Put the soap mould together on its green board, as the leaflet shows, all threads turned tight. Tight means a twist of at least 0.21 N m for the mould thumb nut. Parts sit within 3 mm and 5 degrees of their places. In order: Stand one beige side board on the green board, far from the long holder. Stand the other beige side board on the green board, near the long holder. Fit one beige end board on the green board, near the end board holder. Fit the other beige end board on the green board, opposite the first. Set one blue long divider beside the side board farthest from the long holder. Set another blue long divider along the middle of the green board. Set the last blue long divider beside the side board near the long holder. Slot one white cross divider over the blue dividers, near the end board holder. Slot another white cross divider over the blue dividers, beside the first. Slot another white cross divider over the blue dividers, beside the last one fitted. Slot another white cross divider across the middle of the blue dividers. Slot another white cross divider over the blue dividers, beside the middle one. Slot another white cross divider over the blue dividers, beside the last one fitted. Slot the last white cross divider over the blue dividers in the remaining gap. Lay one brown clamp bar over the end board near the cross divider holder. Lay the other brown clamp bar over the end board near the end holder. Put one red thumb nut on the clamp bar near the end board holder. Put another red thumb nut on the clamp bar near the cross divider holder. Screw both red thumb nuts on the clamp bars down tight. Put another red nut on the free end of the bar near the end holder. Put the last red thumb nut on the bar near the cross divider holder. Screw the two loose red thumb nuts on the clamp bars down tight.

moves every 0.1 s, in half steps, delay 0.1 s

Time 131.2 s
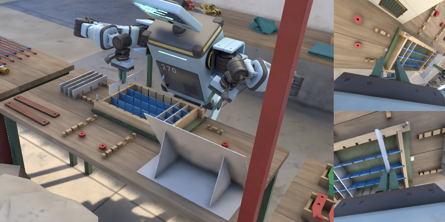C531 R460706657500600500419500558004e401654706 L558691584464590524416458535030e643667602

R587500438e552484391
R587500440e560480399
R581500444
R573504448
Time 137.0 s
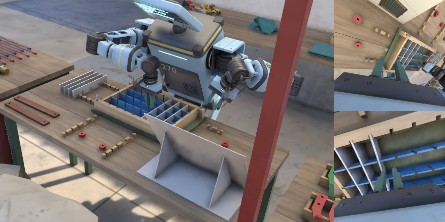C531 R489723637500600500419500558018e421659673 L558691584464590524417457535030e643667602

R411500564
R411502564
R411502564e444502609
R409500564e453502617
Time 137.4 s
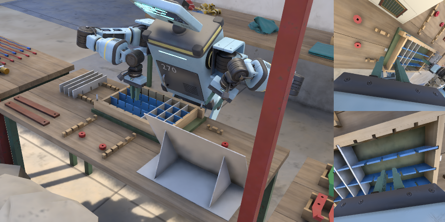C531 R470722650500600499419501558018e406660693 L558691584464590524417457535030e643667602

R411498564e463504621 Le500500498
R411500564e473506627
R409500562
R409502564
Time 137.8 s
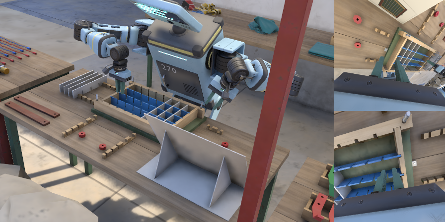C531 R450722665500600499419501558018e397660721 L558690584464590524417457535030e643667602

R411500564
R411500562
R409500562
R409500562
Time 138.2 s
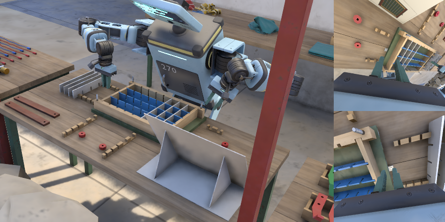C531 R430722679501600500419501558018e398665749 L558691584464590524417457535030e643667602

R411500562
R415500560
R425502554
R441508541500498502500
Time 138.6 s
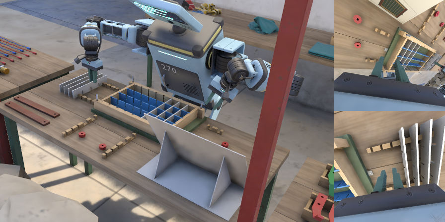C531 R410722693501600500419500558018e405669769 L558691584464590524417457535030e643667602

R463516525
R480518512
hold
R500504500
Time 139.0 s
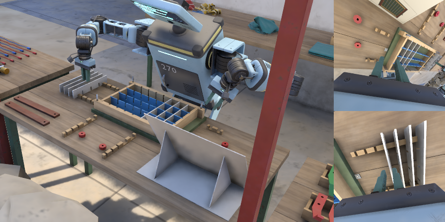C531 R401725700500600500418500558018e408670776 L558691584464590524417457535030e643667602

hold
hold
hold
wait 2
R502512498
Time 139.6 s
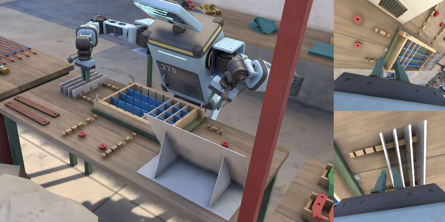C531 R401726699500600500418500558018e408670776 L558691584464590524417457535030e643667602

R506528496
R504536496
R502538498
R500534500
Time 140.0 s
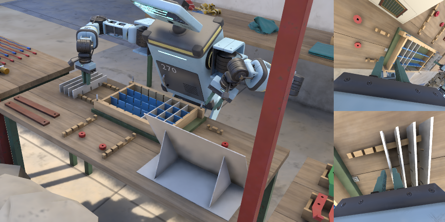C531 R402731699500600500418500558018e408670775 L558691584464590524417457535030e643667602

R500524500
R500512500
hold
hold
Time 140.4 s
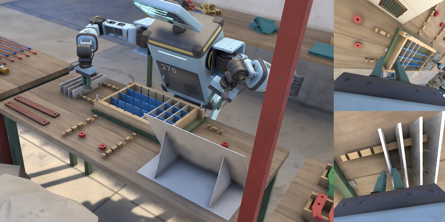C531 R402736699500600500418499558018e408671774 L558691584464590524417457535030e643667602

R500500500500502500482
hold
R500500500500500500500
hold
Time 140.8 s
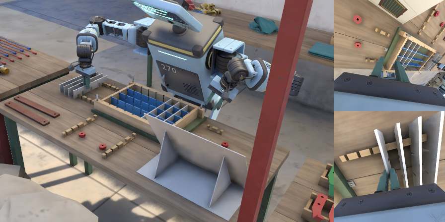C531 R401736699499600501419499558004e408671774 L557690585464590524417457535030e643667602

R506496498
R506480498
R506460496
R506444496
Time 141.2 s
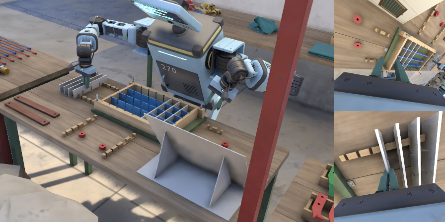C531 R401734699499600501419498558004e408670775 L557691584464590524417457535030e643667602

R508434494
R508434494
R512438490
R520444486
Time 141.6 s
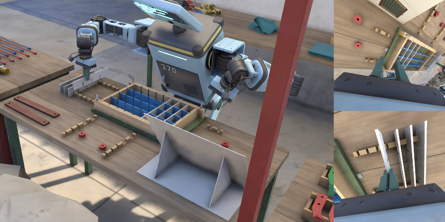C531 R403722698500600500419500558004e408669775 L558691584464590524417457535030e643667602

R530448479
R539456471
R549464465e479478456 Le500502500
R565476454e477474443
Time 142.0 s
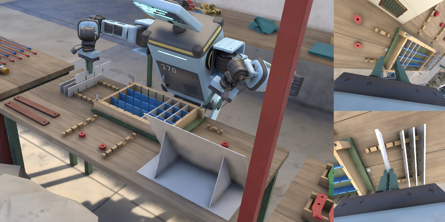C531 R409710694499600500419499558004e405667769 L558691584464590524417457535030e643667602

R577486444e474470425
R585496440
R587498440
R587500440
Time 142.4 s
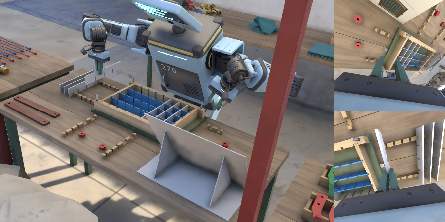C531 R425707682499600500419499558004e399661753 L558691584464590524417457535030e643668602

R585500440e492470392
R585500440e503468384
R587500440e511472386 Le502494500
R587500440e519474384
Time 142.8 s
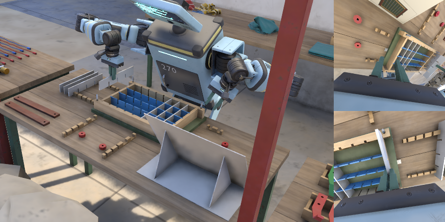C531 R444707669499600500419499558004e397654729 L558691584464590524417458535030e643668602

R585500440
R585500438
R583500440
R573502448
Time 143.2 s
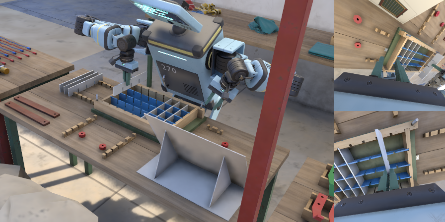C531 R466707653499600500419500558004e406649697 L558691584464590524416458535030e643668602

R561506457e542490429
R549510465
R537512473
R531518477
